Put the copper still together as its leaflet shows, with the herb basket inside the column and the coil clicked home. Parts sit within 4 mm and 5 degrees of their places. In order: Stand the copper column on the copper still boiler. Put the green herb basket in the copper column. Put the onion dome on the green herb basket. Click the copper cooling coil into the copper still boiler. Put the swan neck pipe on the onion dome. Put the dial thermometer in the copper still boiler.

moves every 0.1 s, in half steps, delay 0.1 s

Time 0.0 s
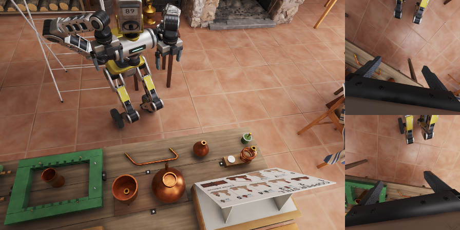C555 R438663437500600500582500557110e377638460 L507666448500600500582500557110e509637515

hold
R500496500 L500496500
R500486500e500486500 L500486500e500486500
R500472500e498470499 L500472500e502468501
R500458500e500458500 L500458500e500458500
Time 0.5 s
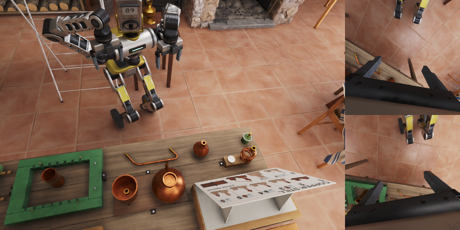C555 R438660437500600500582500557110e377637460 L507664448500600500582500557110e509637515

R500450500e503454502 L500448500e498460496
R500448500e503454502 L500448500e497462493
R500454500e502458501 L500454500e498460496
R500458500e500460500 L500460500e500460500
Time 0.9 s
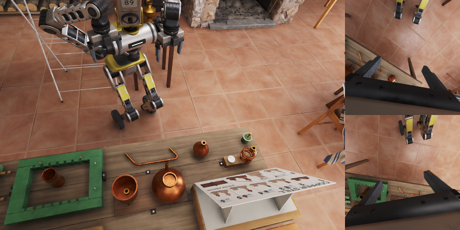C555 R438651437500600500582500557110e377627460 L507654448500600500582500557110e509628514

R500460500e500460500 L500460500e500460500
R500462500e500460500 L500462500e500460500
R500464500e498460499 L500464500e500460500
R500462500e498460499 L500462500e502460501
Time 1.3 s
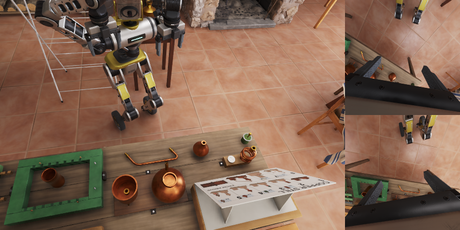C555 R438641437500600500582500557110e377619460 L507645448500600500582500557110e509619514

R500460500e500460500 L500460500e502458501
R500460500e500460500 L500460500e500458500
R500466500e497462498 L500466500e502456504
R500478500e495470497 L500478500e503460507
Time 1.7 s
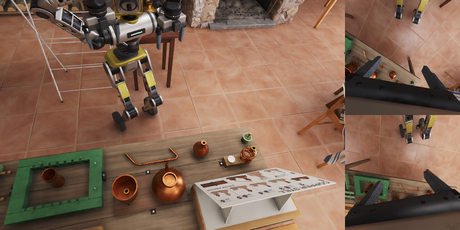C555 R438633437500600500582500557110e377610460 L507636448500600500582500557110e509610514

hold
hold
hold
hold
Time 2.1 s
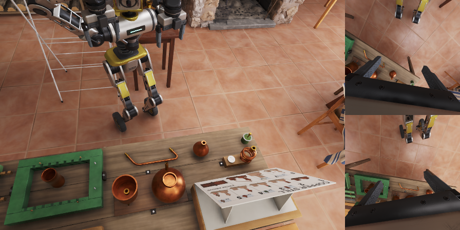C555 R438631437500600500582500557110e376606460 L507634448500600500582500557110e509605515

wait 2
R500500500501502498500
R503500499500504496500
R505500499501510491500
R507500500503514488500
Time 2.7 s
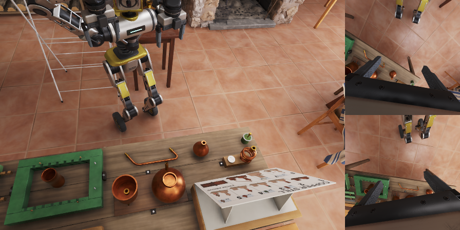C555 R438631437501600500582499557110e376606460 L507634448500600500582500557110e509605515

R507500500503518483500
R510500499505522480500e478506510
R514498499508528475500e475508511
R517494499510532471500e472514509
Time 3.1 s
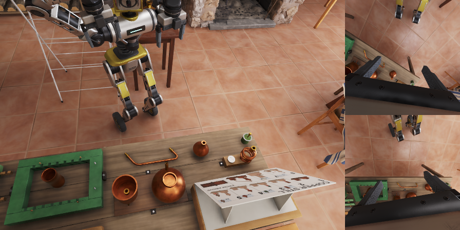C555 R440631436514599502589487545110e372608460 L507634448500600500582500557110e509605515

R518492497513536466500e468518507
R521488496517538464500e465520507
R524484496522542460500e464524506
R525478497528544456500e461528507
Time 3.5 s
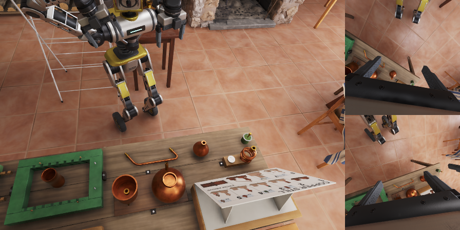C555 R444629436538592505591462518110e366611462 L507634448500600500582500557110e509605515

R524470496535546453500e459532506
R523462493542548450500e460536504
R522454490550548448500e460540504
R519448488558544446500e461544502
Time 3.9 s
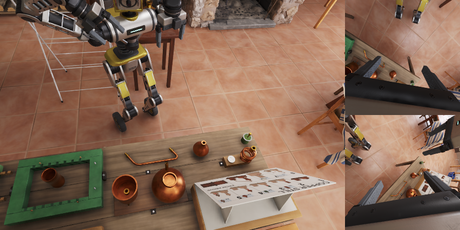C555 R449623435569572507571434475110e357618464 L507634448500600500582500557110e509605515

R512440484564542443500
R505434480574540442500
R499432474582534442500
R492430470590528440500
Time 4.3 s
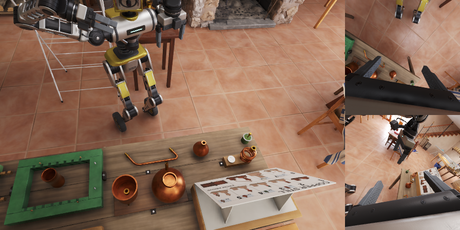C555 R452610431594533506526439426110e349629463 L507634448500600500582500557110e509605515

R485432463595520438500
R477436456601512437500
R473442449605506437500
R467450443609498435500
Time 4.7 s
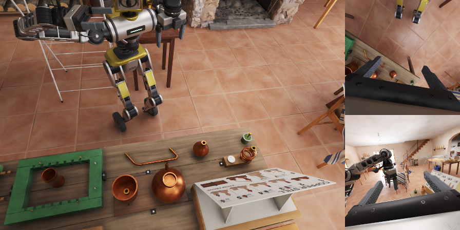C555 R450598425600492499498489401110e344642461 L507634448500600500582500557110e509605515

R465460434610492433500
R464474427607488434500
R464486425605486434500
R468500425603482433500e516548465
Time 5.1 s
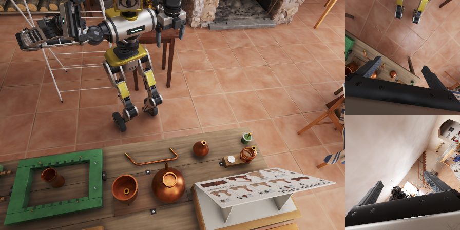C555 R442587410583451474520570432110e344653456 L507634448500600500582500557110e509605515

R476516427600480434500
R485528432597480435500
R497544440595480438500e529530464
R509558450593482442500e530518466 Le501494503
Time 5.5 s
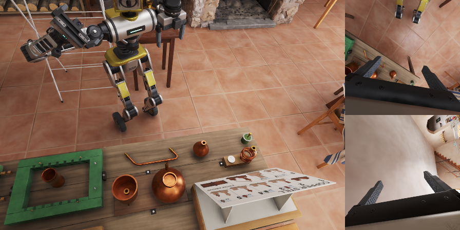C555 R437590395563446444564577498110e348662448 L507634448500600500582500557110e509605515

R520566463590484444500e532512466 Le499500502
R528572477585486448500e534510462 L500500500
R533578487582490453500e539506463
R537580501579494459500e539498465
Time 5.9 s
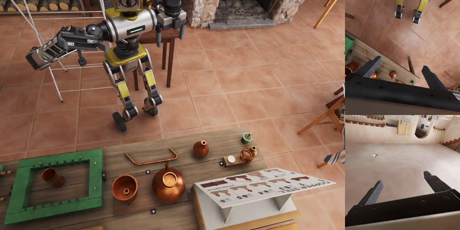C555 R440604386553468422584528546110e355666441 L507634448500600500582500557110e509605515

R537580513574498463500e540492468
R533580520570504469500e536490471
R526588523566510484500e535486477 Le501498503
R512606523563514503500e525484485
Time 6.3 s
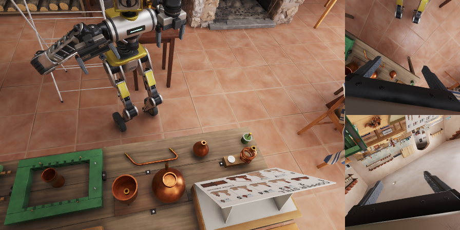C555 R448621388550500413584476548110e364665434 L507634448500600500582500557110e509605515

R490626517559512526500e504486498
R469630509552504545500e489492507
R455622505545494553500e477498514
R451610508539484551500e471498522
